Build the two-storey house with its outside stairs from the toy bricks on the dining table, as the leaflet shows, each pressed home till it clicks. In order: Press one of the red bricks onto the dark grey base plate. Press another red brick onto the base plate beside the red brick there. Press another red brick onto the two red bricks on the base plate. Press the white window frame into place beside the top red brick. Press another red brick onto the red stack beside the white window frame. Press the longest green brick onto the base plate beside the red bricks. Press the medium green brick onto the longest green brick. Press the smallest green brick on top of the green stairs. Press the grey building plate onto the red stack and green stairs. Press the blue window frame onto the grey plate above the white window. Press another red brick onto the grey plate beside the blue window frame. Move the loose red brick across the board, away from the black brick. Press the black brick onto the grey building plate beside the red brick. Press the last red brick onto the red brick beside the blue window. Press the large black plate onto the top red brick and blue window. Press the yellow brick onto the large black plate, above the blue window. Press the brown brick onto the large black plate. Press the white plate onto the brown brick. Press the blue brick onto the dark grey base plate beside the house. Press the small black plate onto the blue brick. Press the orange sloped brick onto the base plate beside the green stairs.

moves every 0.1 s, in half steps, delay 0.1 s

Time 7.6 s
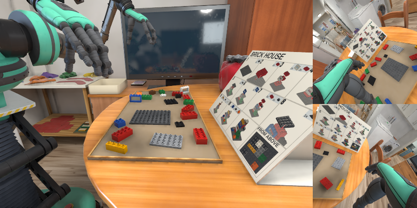C520 R460508339500600500592500460096t515488623i521606624m504606625r487607622l472604602e398474274 L480491435501600500408501540096t515512623i521394624m504394625r487393622l472396602e409501483

hold
R500508500 L500508500e510516494
R502524499e503512495 L502524499e524546485
R502544499501500502500e508524492 L505542497501500502500e536574478
R504548499e512534493 L505548497e542584473
R500540500500500500500e514536493 L500540498e540580473
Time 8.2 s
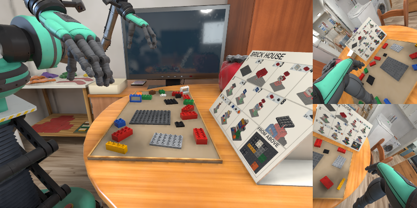C520 R460514339499600500592501460096t515488623i521606624m504606625r487607622l472604602e399476273 L480497435500600500408500540096t515512623i521394624m504394625r487393622l472396602e413509481

R498520501e507520496 L496522501499500498500e534562478
R493500502499500498500e502500499 L493502502e525534483
hold
R498494501
hold
